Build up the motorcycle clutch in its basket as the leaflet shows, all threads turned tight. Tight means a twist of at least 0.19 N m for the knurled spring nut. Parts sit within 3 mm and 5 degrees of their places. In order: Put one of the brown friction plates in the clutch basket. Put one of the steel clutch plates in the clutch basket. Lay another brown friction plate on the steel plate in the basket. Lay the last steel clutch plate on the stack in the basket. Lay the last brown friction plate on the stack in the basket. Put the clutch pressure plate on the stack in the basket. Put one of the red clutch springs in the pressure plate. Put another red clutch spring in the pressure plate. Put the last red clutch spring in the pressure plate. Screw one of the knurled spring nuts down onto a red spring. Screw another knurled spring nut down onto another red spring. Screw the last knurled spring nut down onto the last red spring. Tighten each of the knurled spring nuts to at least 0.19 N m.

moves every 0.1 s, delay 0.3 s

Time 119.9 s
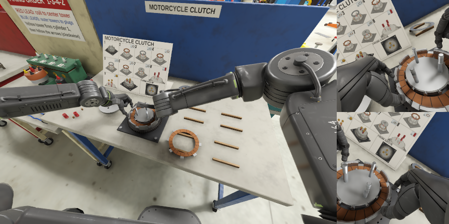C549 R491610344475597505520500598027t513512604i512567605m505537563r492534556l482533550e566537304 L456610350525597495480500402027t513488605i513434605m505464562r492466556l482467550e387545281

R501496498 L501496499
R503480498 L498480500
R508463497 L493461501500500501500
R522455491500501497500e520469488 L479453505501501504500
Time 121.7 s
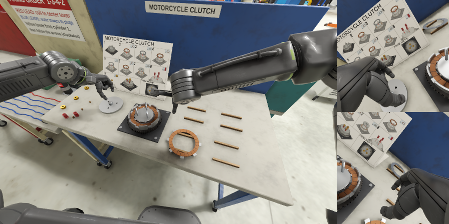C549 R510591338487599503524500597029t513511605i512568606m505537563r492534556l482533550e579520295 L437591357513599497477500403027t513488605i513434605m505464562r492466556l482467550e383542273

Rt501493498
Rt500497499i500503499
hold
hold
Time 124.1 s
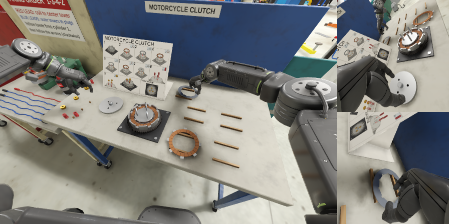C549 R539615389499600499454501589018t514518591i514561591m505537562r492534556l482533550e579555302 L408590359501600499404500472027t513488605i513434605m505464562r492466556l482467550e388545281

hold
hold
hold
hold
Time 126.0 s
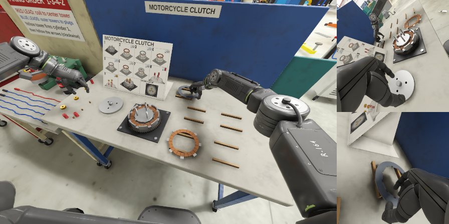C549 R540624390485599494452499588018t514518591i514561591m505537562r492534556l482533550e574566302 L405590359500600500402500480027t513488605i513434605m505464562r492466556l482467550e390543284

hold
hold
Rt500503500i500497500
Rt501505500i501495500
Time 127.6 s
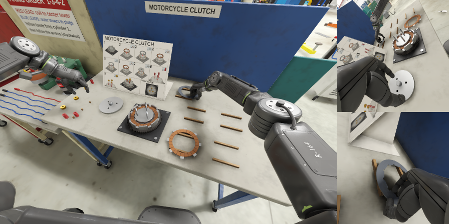C549 R540626390484599493452498588008t515524590i515552592m505537561r492534555l482533550e573568302 L405590359500600500402500480027t513488605i513434605m505464562r492466556l482467550e390543284

Rt500507497r500500498
R503500497501500498500i501492496m500500498r500500498l500500498
R505500496502500496500t501508497m500500498r500500498
R508499495503500494500t501509496i502491495m500500498r500500498l500501498
R509499494503500494500i502490495m500500497r500500498
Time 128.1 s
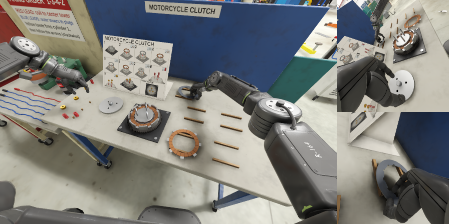C549 R540626390485599494452498588007t514524591i515552592m505537558r492534552l482533547e574567302 L405590359500600500402500480027t513488605i513434605m505464562r492466556l482467550e390543284

R508499495503500494500t501510496l500501498
R508499495502500494500r499501498
R510499494502500494500t500509496m500501498
R512499494502500495500i501491496l500501499
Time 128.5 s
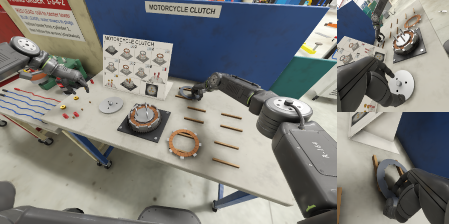C549 R543626389492600497452499588007t515524591i515551592m505537555r492534549l482534545e579565301 L405590359500600500402500480027t513488605i513434605m505464562r492466556l482467550e390543284

R516500493502500497500r500501499e512492496
R521501491501500498500e515496495
R523501491t500508496i501492496r500501499e516499493
R524502490r500501499e516501493
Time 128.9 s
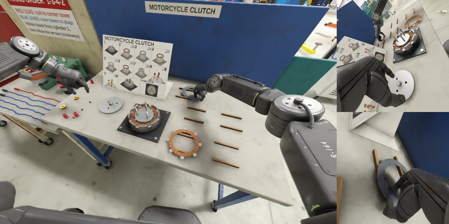C549 R547627388499600500452500588008t515524591i515551592m505538553r491535548l482535543e583562300 L405590359500600500402500480027t513488605i513434605m505464562r492466556l482467550e390543284

R525502490i501493496
R525501490t500507496i501493497
R526500491
R526500491
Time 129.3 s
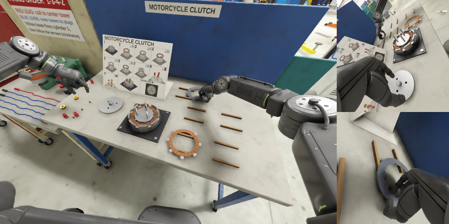C549 R556627385500600500452500588008t514524591i515551592m505538553r492536547l482535543e590561297 L405590359500600500402500480027t513488605i513434605m505464562r492466556l482467550e390543284

R525500491
R522500491
R515499493
hold
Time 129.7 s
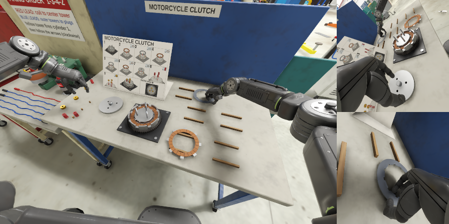C549 R565628382500600500452500588008t514524591i515552592m505538553r492536547l482535543e596562294 L405590359500600500402500480027t513488605i513434605m505464562r492466556l482467550e390543284

hold
hold
Rt500505497i501495497
Rt500502499i500498499
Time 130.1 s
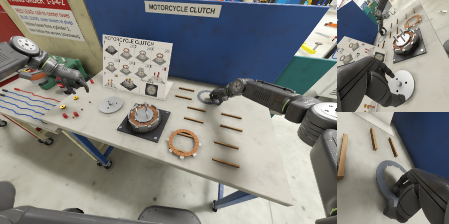C549 R568628381500600500452500588008t514524591i515552592m505538553r492536547l482535543e599562292 L405590359500600500402500480027t513488605i513434605m505464562r492466556l482467550e390543284

Rt500499500i500501500
Rt500498500
Rt500497500i500502500
Rt499494500i499508499m500499504r500499503l500499502
Rt499494501i499508500m500500505
Rt499497500i499507500m500500505r500498506l501498505
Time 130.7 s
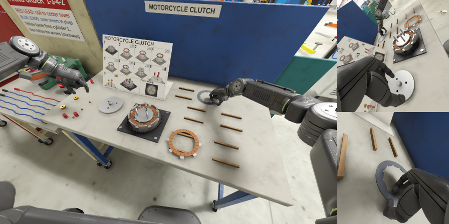C549 R568627381500600500452500588010t514523591i515553592m505538553r492536547l482535543e599562292 L405590359500600500402500480027t513488605i513434605m505464562r492466556l482467550e390543284

Rt500499500i500503500m500500505l500499503
Rm500499504r500500503l500500503
Rm500499504r500500502l500500501
Rr500500502l500500501
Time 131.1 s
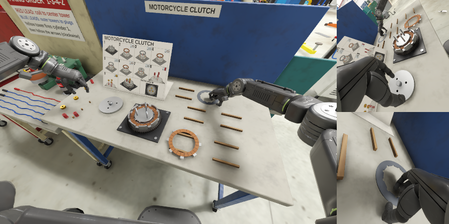C549 R568627381500600500452500588019t513518591i514561592m505537558r492534552l482533547e599562292 L405590359500600500402500480027t513488605i513434605m505464562r492466556l482467550e390543284

Rl500500501
hold
Rr500500501
R501496499l501500501
R501491499
R500486499
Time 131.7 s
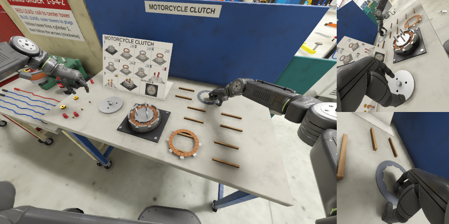C549 R568627381500600500452500588018t514518591i514561592m505536562r492534555l481533549e599562292 L405590359500600500402500480027t513488605i513434605m505464562r492466556l482467550e390543284

R500483498
R500488498l500499500
hold
R500498499
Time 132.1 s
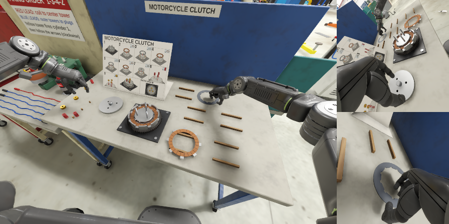C549 R568624381500600500452500588018t514518591i514561592m505536562r492534556l482533550e599560292 L405590359500600500402500480027t513488605i513434605m505464562r492466556l482467550e390543284

hold
hold
R501507497500502500500e497501503
R501515496500503500500e497503501
R500519496500503500500
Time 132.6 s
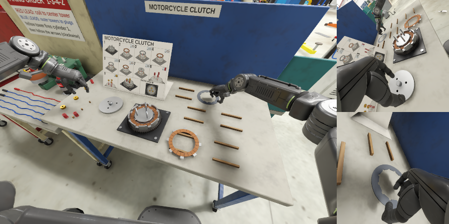C549 R568622381500600500452500588018t514518591i514561592m505536562r492534556l482533550e600559292 L405590359500600500402500480027t513488605i513434605m505464562r492466556l482467550e390543284

R500517497
R500510498
R501504498
hold
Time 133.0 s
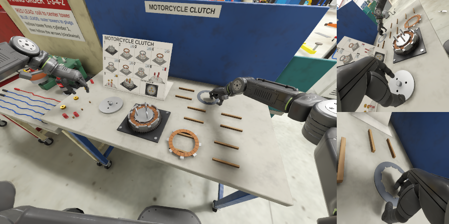C549 R568627381500600500455500589018t514518591i514561592m505536562r492534556l482532550e599561292 L405590359500600500402500480027t513488605i513434605m505464562r492466556l482467550e390543284

hold
Rt501503500i500498501
Rt501508500i501492501
Rt501512500i501489501
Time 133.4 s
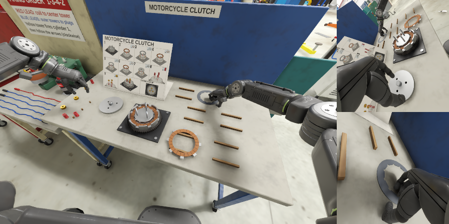C549 R568629381500600500455500589018t513518591i514561591m505536562r492534556l482532550e599561292 L405590359500600500402500480027t513488605i513434605m505464562r492466556l482467550e390543284

Rt500505499i500497499
Rt501508496i501493496m500500498r500500498l500501499
Rt502513493i503488493m500500497l501500498
Rt502515493i503485492r500500497
Rt502516492i503484492m500500497l501500498
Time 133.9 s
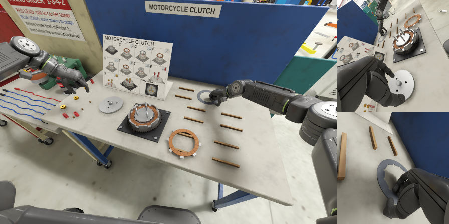C549 R568629381500600500455500589007t514526590i515554591m505536562r492534556l482533550e599561292 L405590359500600500402500480027t513488605i513434605m505464562r492466556l482467550e390543284

Rm500500497r500500498l500500498
Ri502483491r500500498l500500498
Rt502516491m500500497r500500498l500500498
hold
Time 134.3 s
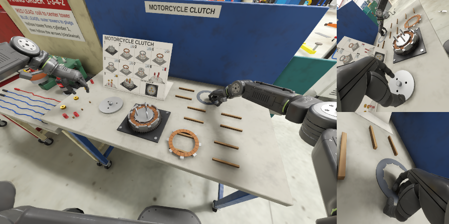C549 R568629381500600500455500589006t514526590i515554591m505536559r492534553l483533547e599561292 L405590359500600500402500480027t513488605i513434605m505464562r492466556l482467550e390543284

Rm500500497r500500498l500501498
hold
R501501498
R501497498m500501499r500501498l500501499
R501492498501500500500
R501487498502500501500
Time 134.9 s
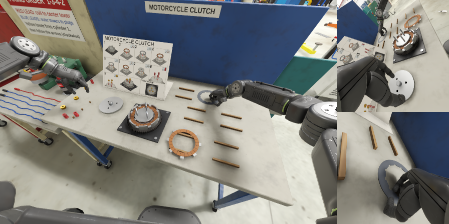C549 R568629381500600500455500589006t515526590i515554591m505536554r492534549l482534544e599561292 L405590359500600500402500480027t513488605i513434605m505464562r492466556l482467550e390543284

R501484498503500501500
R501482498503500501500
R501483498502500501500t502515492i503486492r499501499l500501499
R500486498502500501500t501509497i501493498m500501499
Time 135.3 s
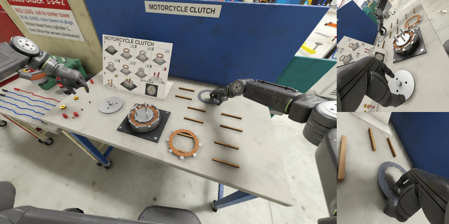C549 R568625380499600502455498589001t515530589i515550590m505537553r492535548l482535543e601559291 L405590359500600500402500480027t513488605i513434605m505464562r492466556l482467550e390543284

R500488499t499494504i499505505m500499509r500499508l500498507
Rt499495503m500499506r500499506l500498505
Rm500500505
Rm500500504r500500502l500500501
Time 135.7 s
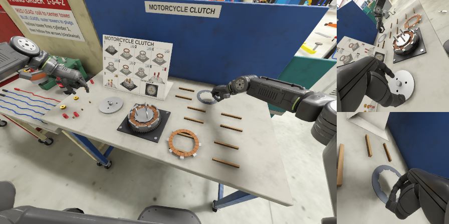C549 R568620380498600505455495589000t516535588i517544589m505537554r491535548l482535544e603557290 L405590359500600500402500480027t513488605i513434605m505464562r492466556l482467550e390543284

R500500499500501500500t500496501i499504500l500500501
R498501499500505500500t499490501i498509500r500500502
R496501498500508500500t499490500i498511500l501500501
R495501498499510500500t499491500l501500501
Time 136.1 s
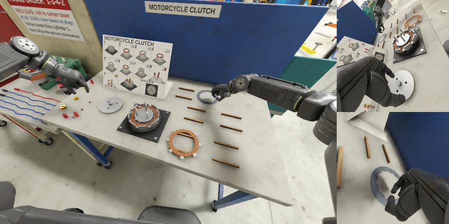C549 R568619380498600505455495589001t515530590i515550592m505536562r492534554l482533548e603557290 L405590359500600500402500480027t513488605i513434605m505464562r492466556l482467550e390543284

R495501498499510500500
R495502498499511500500l500500501
R495501499500511500500
R495501499500511500500
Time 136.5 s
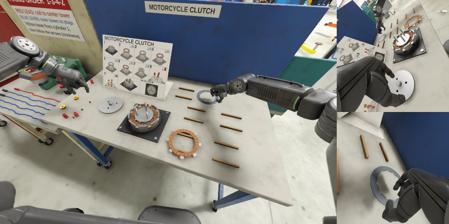C549 R567620380499600504465496594017t514519590i514560592m505536563r492534555l482533549e602554291 L405590359500600500402500480027t513488605i513434605m505464562r492466556l482467550e390543284

R495501499499510499500e491492505
R495502498499510500500
R495502498499511500500
R496502499499511500500
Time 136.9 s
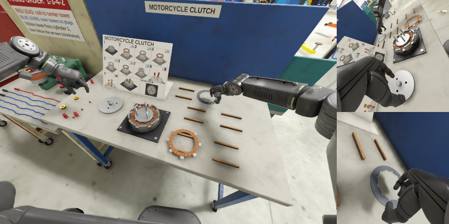C549 R565621380499600503479497598018t514518590i514561592m505536563r492534555l482533550e600551292 L405590359500600500402500480027t513488605i513434605m505464562r492466556l482467550e390543284

R495501499499511500500
R495502498499511500500
R495502498500511500500
R495502498500510500500
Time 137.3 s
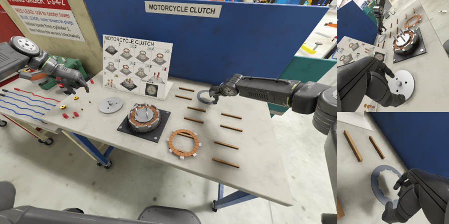C549 R563622380500600502492498600018t514518590i514561592m505536563r492534555l482533550e597550294 L405590359500600500402500480027t513488605i513434605m505464562r492466556l482467550e390543284

R495501499500510500500
R496501499499511500500e489499506
R496501499499511500500e487499508
R496502499499510500500
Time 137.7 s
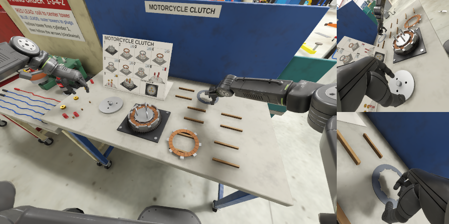C549 R561623380500600501506499600018t514518590i514561592m505536563r492534555l482533550e595550295 L405590359500600500402500480027t513488605i513434605m505464562r492466556l482467550e390543284

R496502499500509500500
hold
hold
R501499498
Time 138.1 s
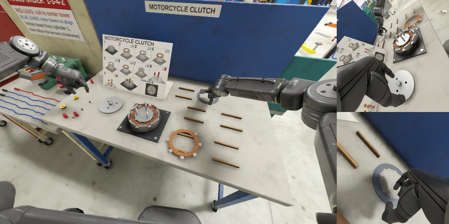C549 R559623380500600500519500598018t514518590i514561592m505536563r492534555l482533550e592549297 L405590359500600500402500480027t513488605i513434605m505464562r492466556l482467550e390543284

hold
hold
R501506499
R501513499
R501516498
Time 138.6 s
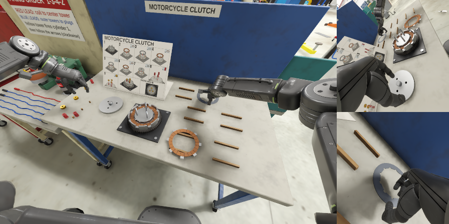C549 R559623380500600500521500598018t514518590i514561592m505536563r492534555l482533550e591549297 L405590359500600500402500480027t513488605i513434605m505464562r492466556l482467550e390543284

R501513498
R501508498
hold
hold
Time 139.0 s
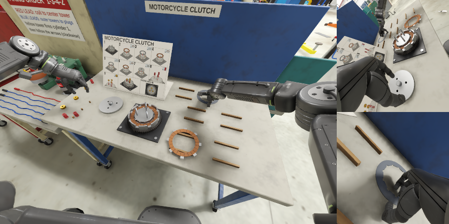C549 R559628380500600500520500598018t514518590i514561592m505536563r492534555l482533550e590552298 L405590359500600500402500480027t513488605i513434605m505464562r492466556l482467550e390543284

hold
Rt500502500i500498501
Rt501508500i501492501
Rt501512500i501489501
Rt501506501i501496501
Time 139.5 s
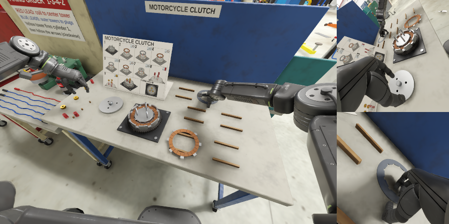C549 R559629380500600501521499598018t514518590i514561591m505536563r492534555l482533550e590553298 L405590359500600500402500480027t513488605i513434605m505464562r492466556l482467550e390543284

Rt501503499i501497499m500500498r500500499l500500499
Rr500500498l500500498
Rt500503498i500495498m500500497
Rt500505498i500494498r500500498l501500498
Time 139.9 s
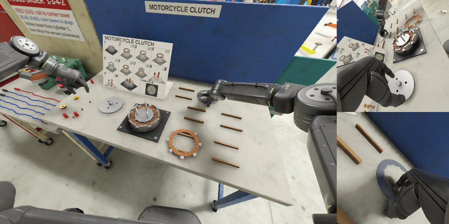C549 R559628380500600501521499598007t514526590i515554591m505536562r492534555l482533550e591553298 L405590359500600500402500480027t513488605i513434605m505464562r492466556l482467550e390543284

R500501499t501506498i501494498m500500498r500500498l501500498
Rt501507498i501493498m500500498r500500498
Rt501508497i501492497m500500498
hold
Rt501510496i502491496m500501498r500501498l500501499
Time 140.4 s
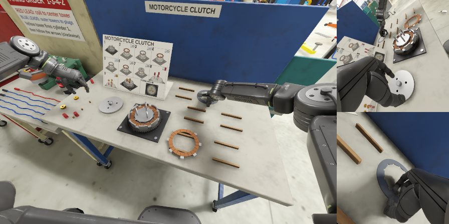C549 R559629380500600501521499598007t515526590i515554590m505536559r492534552l482533547e590553298 L405590359500600500402500480027t513488605i513434605m505464562r492466556l482467550e390543284

R501500498498500500500
R502498497t501511496i502489496l500501499
R503496495497500501500
R505494493496499501500t501513494i502488494m500500499r500501499l500500499
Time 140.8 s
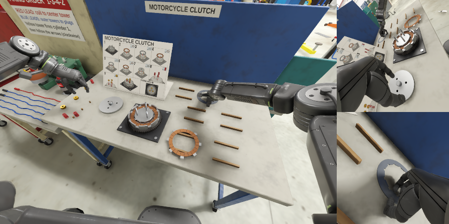C549 R559629380500600500521500598007t515526590i515554591m505537556r492535550l482534546e590553298 L405590359500600500402500480027t513488605i513434605m505464562r492466556l482467550e390543284

R508493490496500501500t501515493i502487493
R510493487496500501500
R511494484496500501500t501516492i502486492m500500499r500500499l500500499
R511494483495500501500
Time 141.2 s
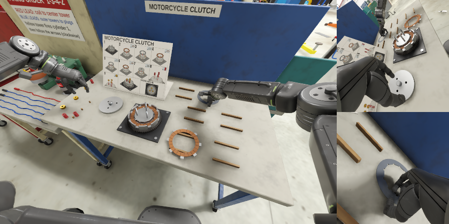C549 R561627378499600495520505598007t515526591i516553591m505537556r492535549l482534545e592551297 L405590359500600500402500480027t513488605i513434605m505464562r492466556l482467550e390543284

R510495482495500501500t502517491i503484491m500500499r500500499e511491492
R509495482496500501500
R508496484497500501500t502518490i503483490m500500499r500501499l500501499
R507496487
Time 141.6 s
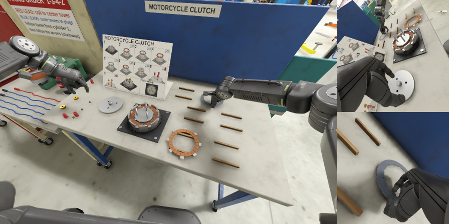C549 R564625372498599490520510597007t515526591i515553592m505537555r492535549l482534544e597549294 L405590359500600500402500480027t513488605i513434605m505464562r492466556l482467550e390543284

R504498492498500500500
hold
R501499498
hold
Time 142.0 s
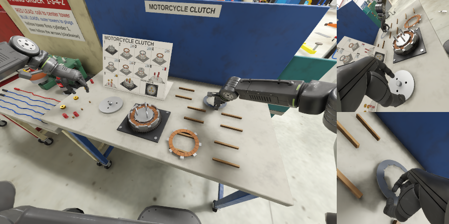C549 R566624368497599487520513597006t515526591i515553592m506537554r492536548l481535543e600547291 L405590359500600500402500480027t513488605i513434605m505464562r492466556l482467550e390543284

hold
R498499492
R496498486499500501500
R493497480
R493497478498500501500
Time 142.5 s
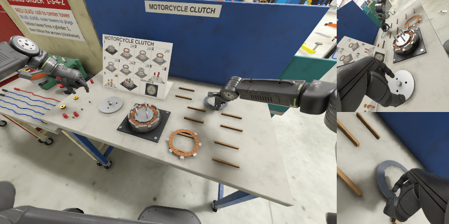C549 R566624367498599486520514597006t515526591i515553592m506537554r492536548l481535543e601546291 L405590359500600500402500480027t513488605i513434605m505464562r492466556l482467550e390543284

R492498477
R492498476
R493498476
R493499476e506494494
